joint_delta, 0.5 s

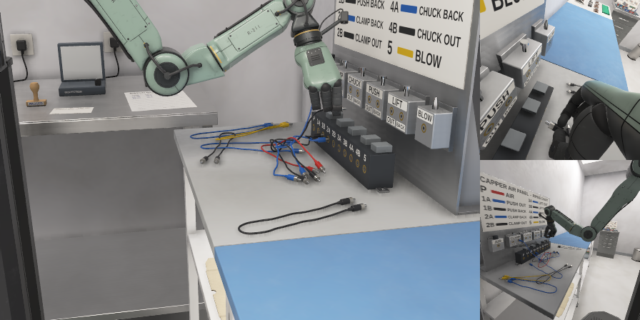R joints -1 25 96 -24 -110 92, 668 -58 150, 27 24 -93, -9 -96 -27, 0, tips 23 42 129, 25 67 131, 8 54 76, -13 52 67. Torso joints 744. Base. Camera 219 -1326 477, 17 93 -32, 98 -18 -1

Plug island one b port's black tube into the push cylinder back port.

R519587362529555501500t501510495i501492495m500499501r500500500 B500500500
